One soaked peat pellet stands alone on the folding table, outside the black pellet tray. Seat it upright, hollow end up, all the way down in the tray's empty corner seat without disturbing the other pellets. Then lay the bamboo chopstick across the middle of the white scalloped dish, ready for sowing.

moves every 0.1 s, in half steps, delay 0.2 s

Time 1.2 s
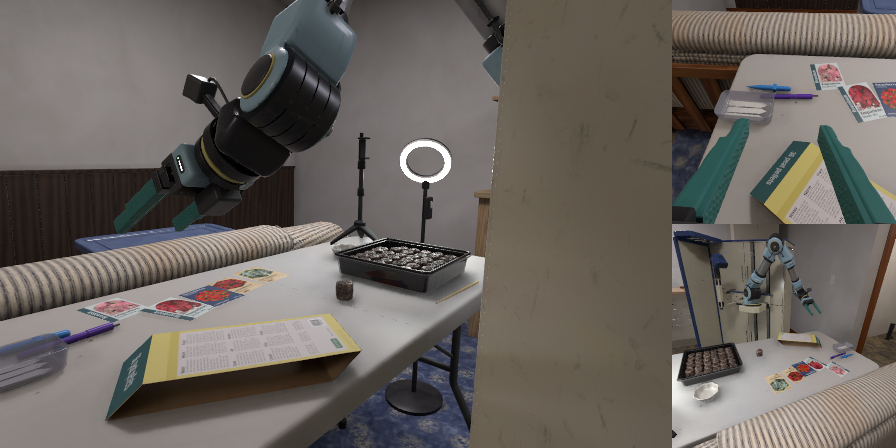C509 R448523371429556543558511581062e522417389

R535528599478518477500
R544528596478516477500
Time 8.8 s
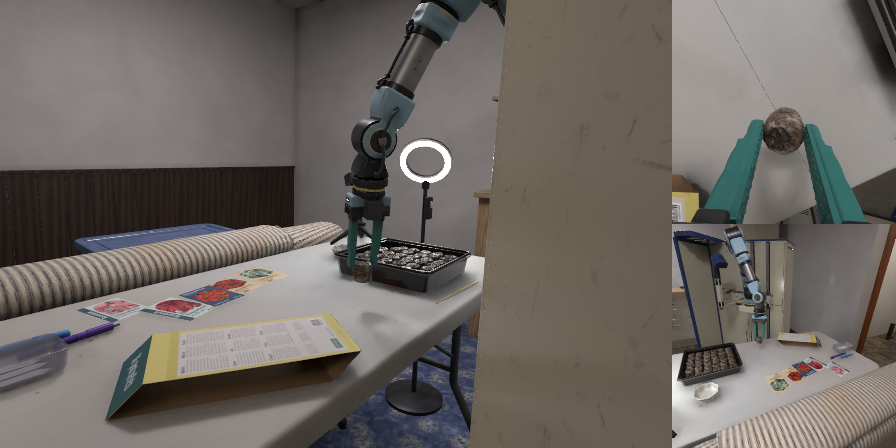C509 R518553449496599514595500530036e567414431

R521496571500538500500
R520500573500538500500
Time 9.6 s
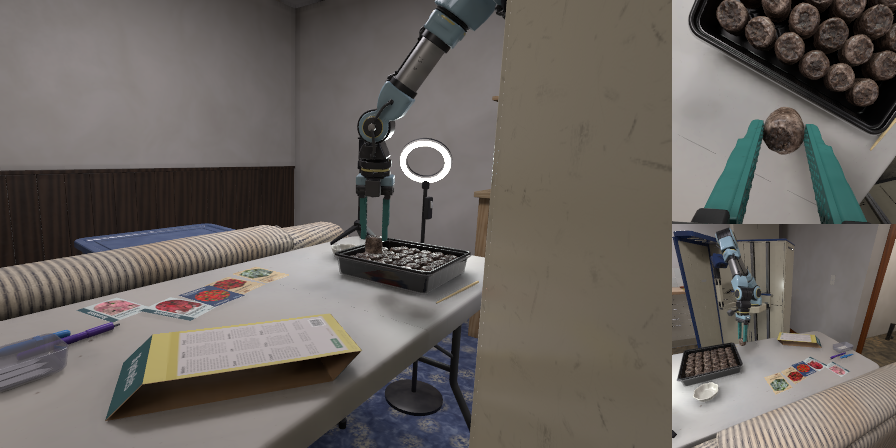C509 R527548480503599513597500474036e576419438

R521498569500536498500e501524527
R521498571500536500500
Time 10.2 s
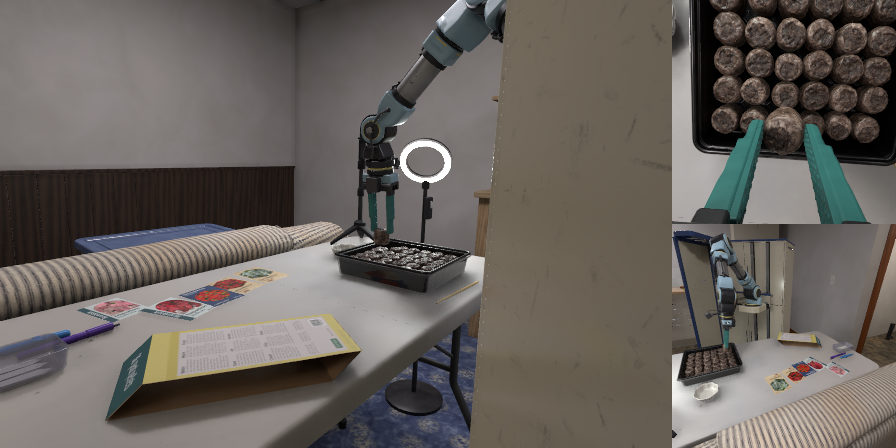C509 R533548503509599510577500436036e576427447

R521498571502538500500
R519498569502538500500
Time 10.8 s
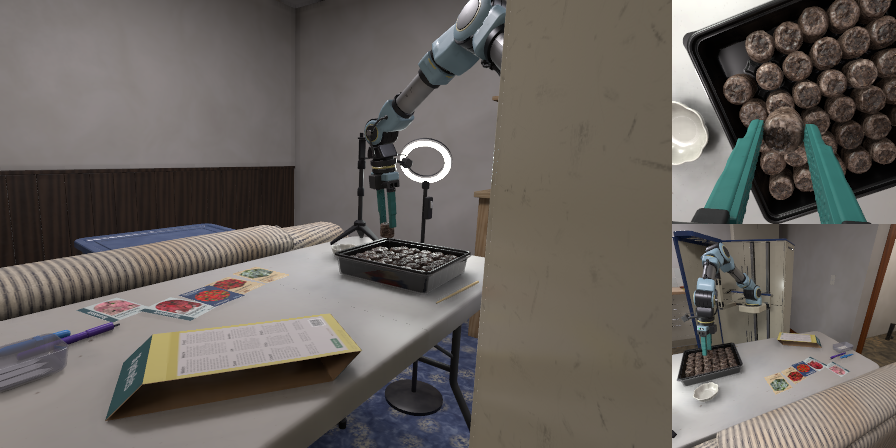C509 R540548526513599506543500410036e574440457

R521516571500530500500e497580538
R516514554500520500500e498568530
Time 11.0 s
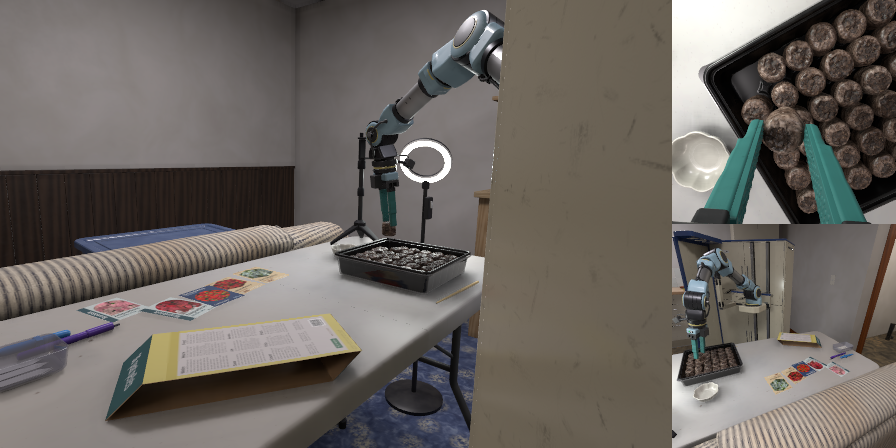C509 R542549535513599504530500405036e575447462

R510508533502512500500
R504502513
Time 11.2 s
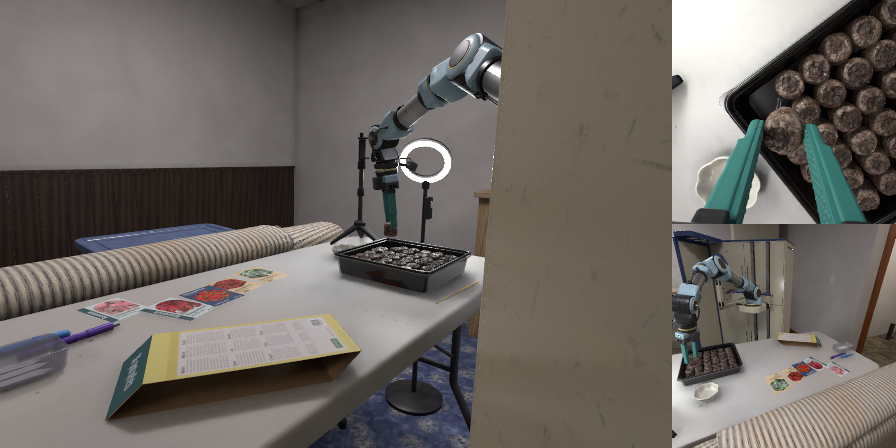C509 R544551543514599502519499402036e574456467

R502498502
hold
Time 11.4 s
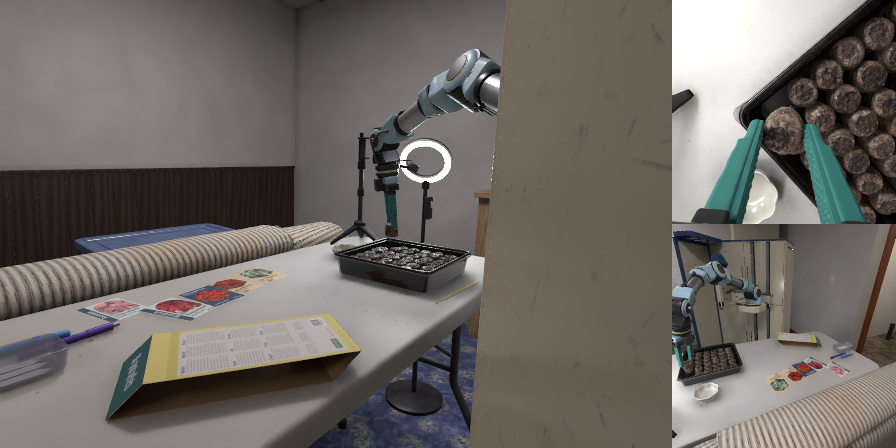C509 R545552547513599501514499401036e574462469

hold
R498518500
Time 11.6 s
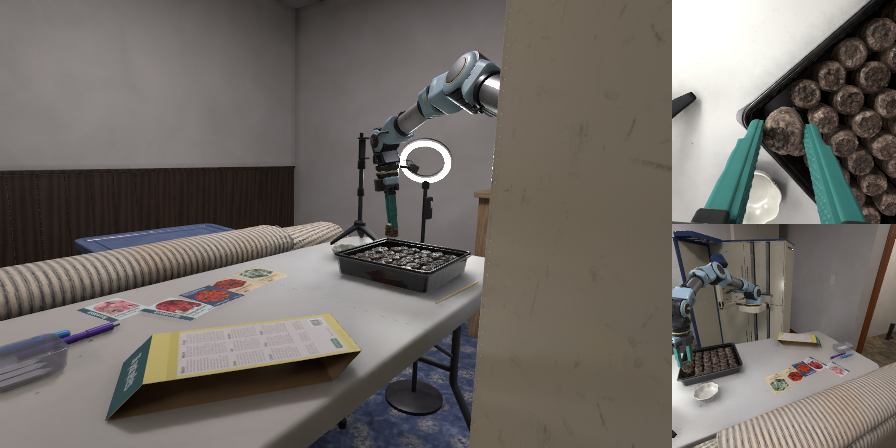C509 R545552547514599502513500401036e574462469

R498540500
R498552498
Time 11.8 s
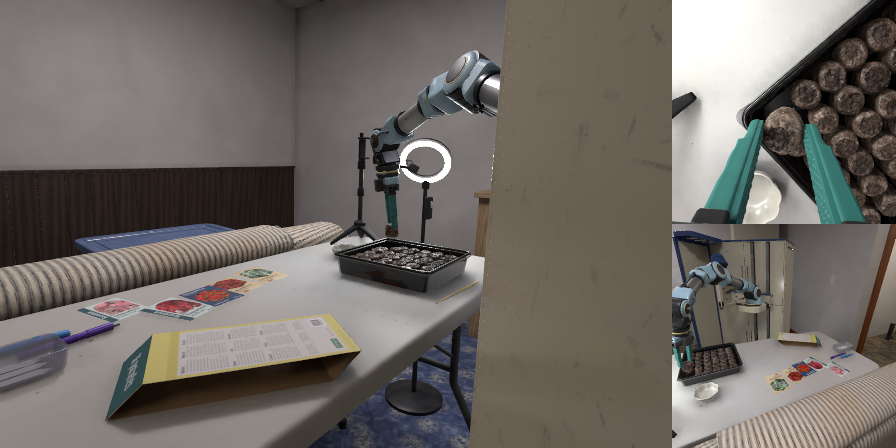C509 R545553547514599502513500401036e574462469

R498548498
R498540498
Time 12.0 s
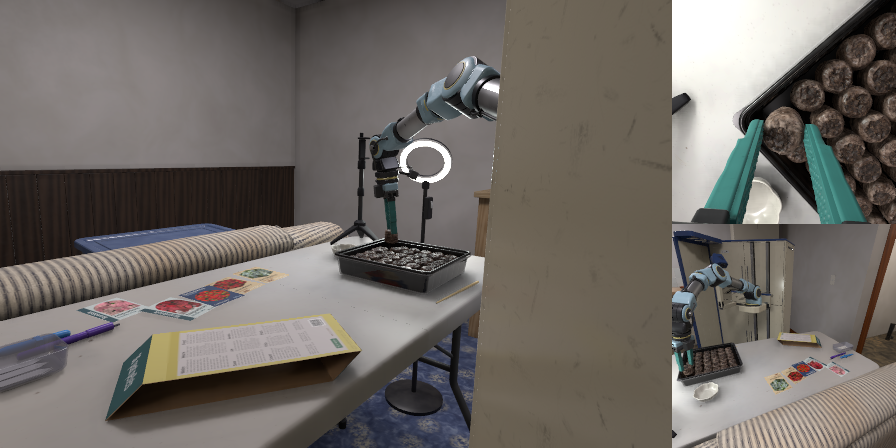C509 R545558547514599502513500401036e574464470

R500530500
R500522498
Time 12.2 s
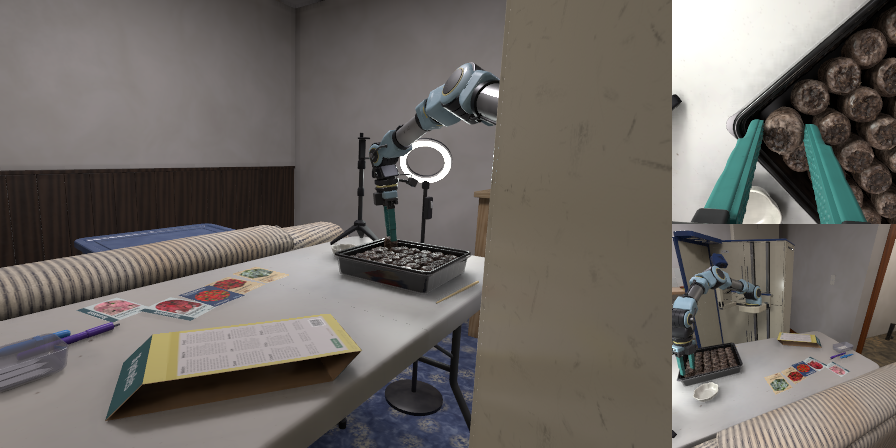C509 R545564547514599502513500401036e573467471

R501520496
hold
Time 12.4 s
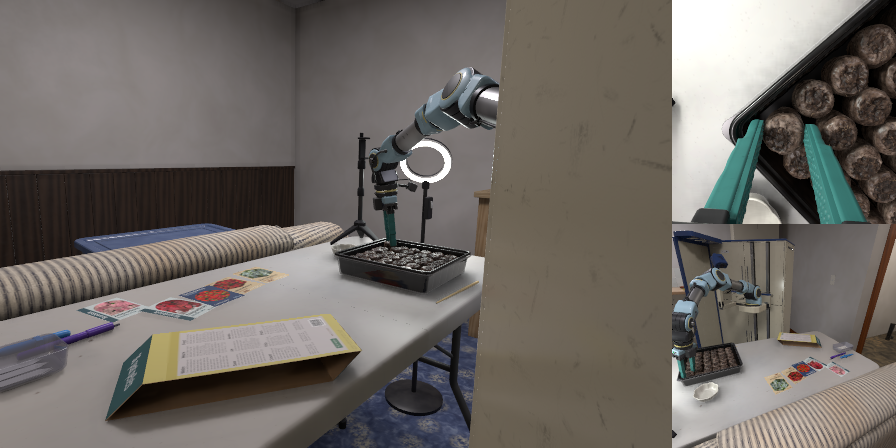C509 R545567547514599502513500401036e573469471

hold
hold
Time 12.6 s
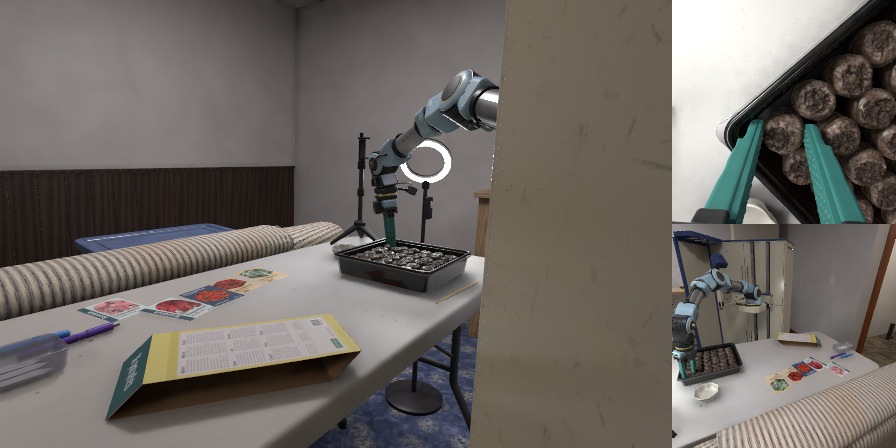C509 R545569547514599502513500401036e573470472

R500500498500500500503
hold
hold
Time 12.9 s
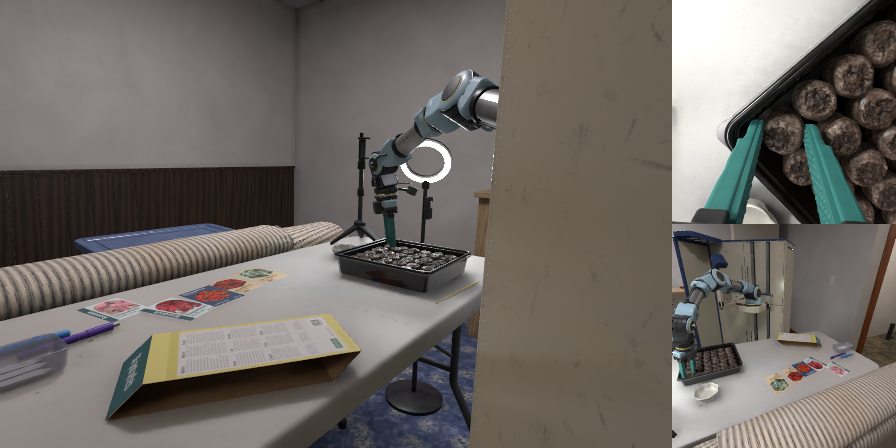C509 R545569547514599502514500401036e573470472

hold
hold
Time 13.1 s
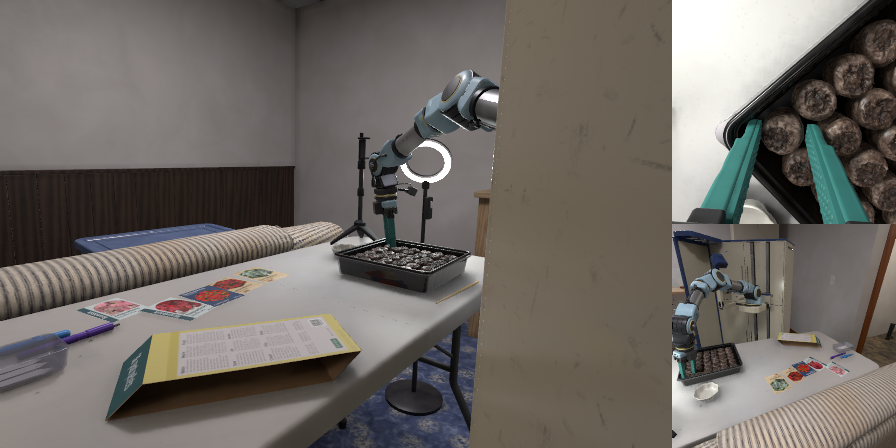C509 R545569547514599502514500401039e573470472

hold
R500476498
R503454496500500500497
R506430491500498498500
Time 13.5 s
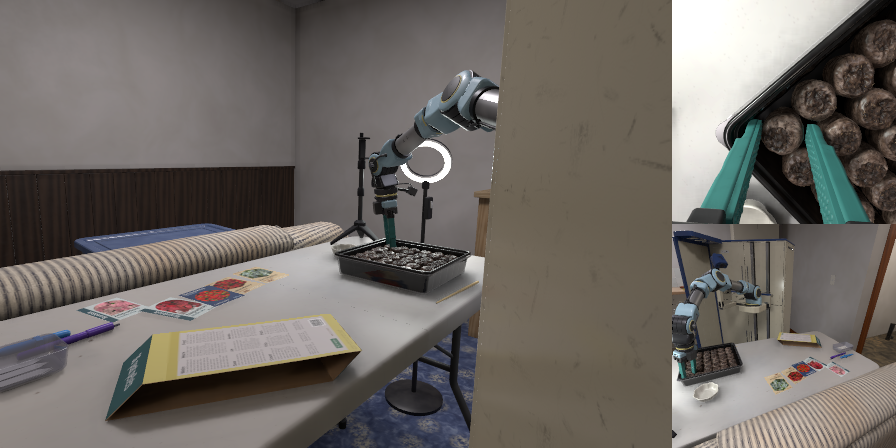C509 R545569547514599502514500401040e573471472

R510420480501494496500
R522428451504486491500
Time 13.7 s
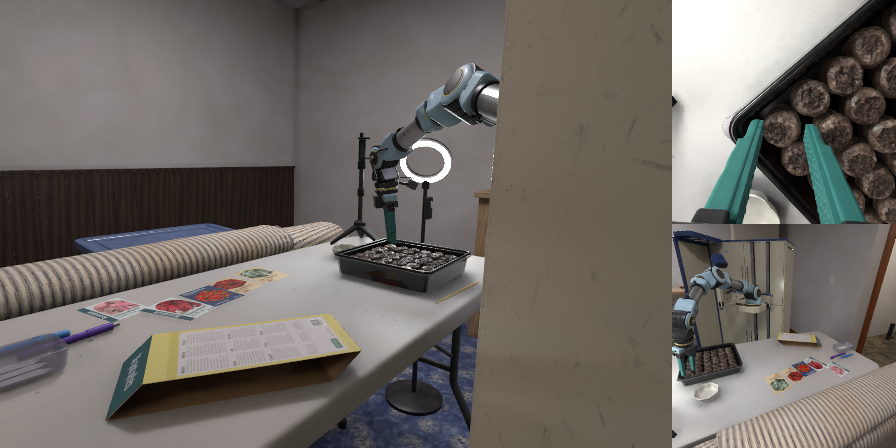C509 R545563547514599502514500401036e574467471

R537450426507480487500
R542464412507476485500
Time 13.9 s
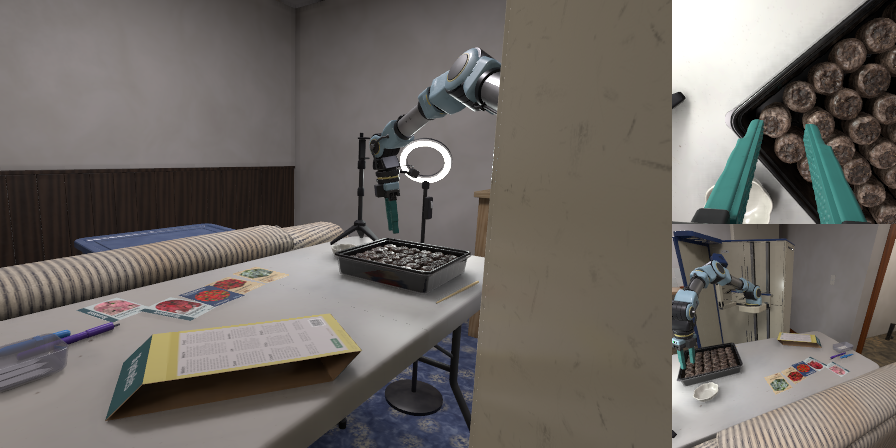C509 R546554544516599504517501401036e575460468

R545470409507474485497
R543480409507474483500
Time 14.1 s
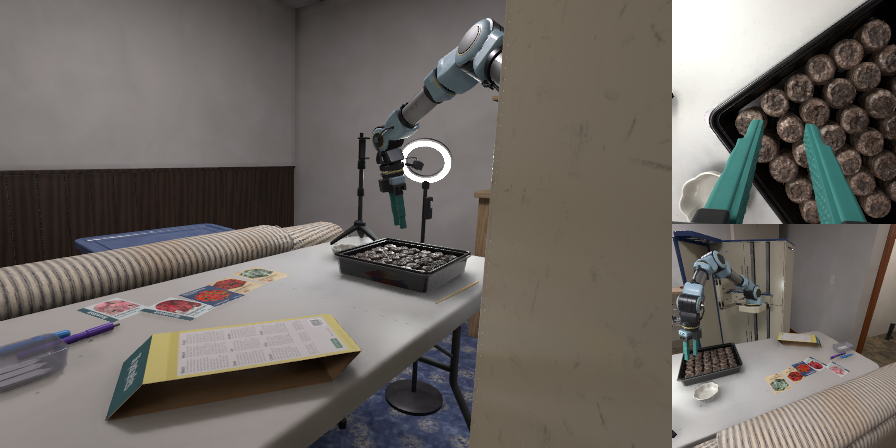C509 R551550535521598508525503403036e578448463

R545486407507474483500
R543494407507472483497
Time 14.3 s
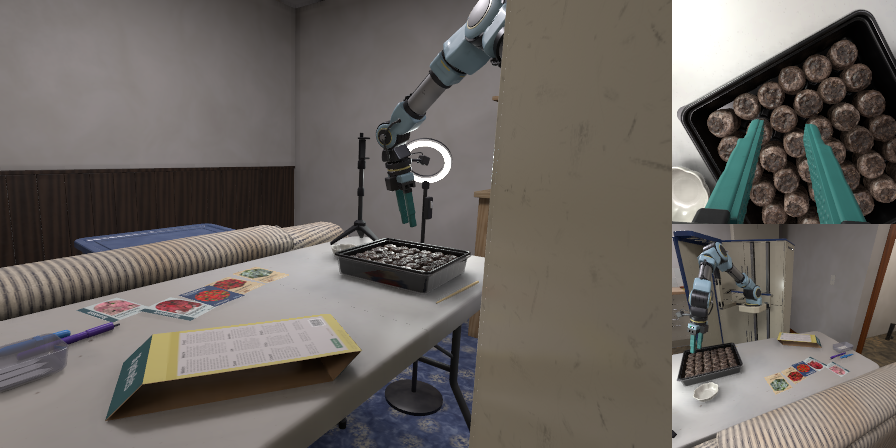C509 R556547525525596514535504406033e580437456

R545498407508472481500
R543504409508474481497
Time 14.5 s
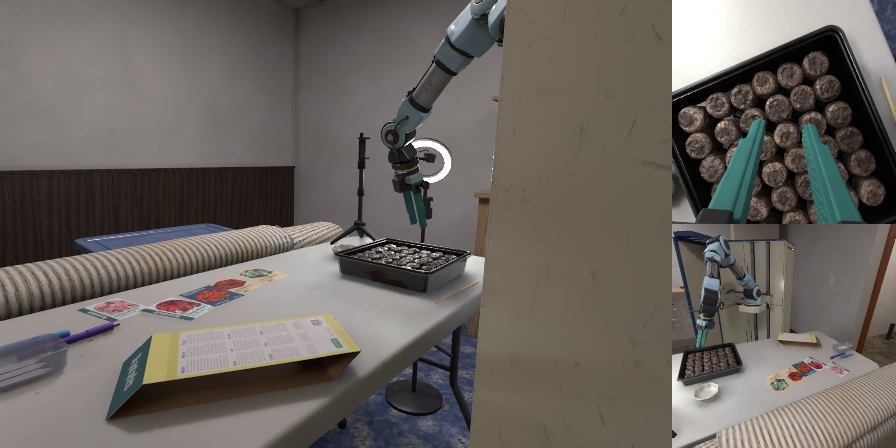C509 R560546515529593520545505411030e580428449

R543510409510474482500
R542520411507474483497e481474464
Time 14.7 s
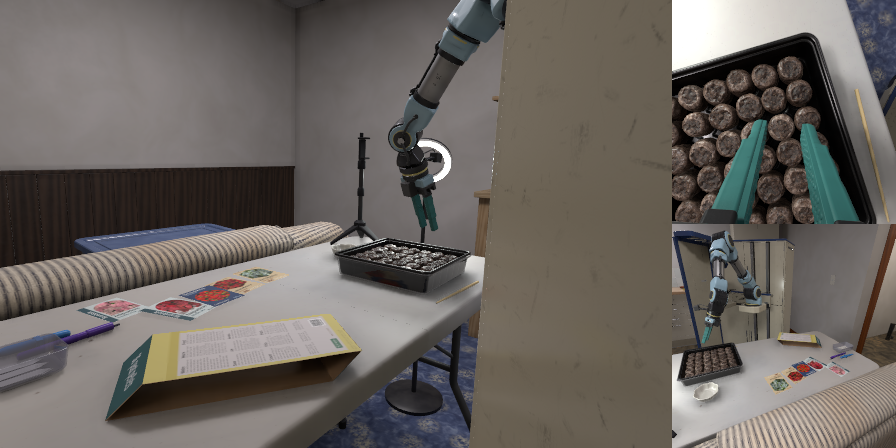C509 R565546505533590526554504416027e578422442

R539532416505478485500e485490483
R535542425505482487500e483506505
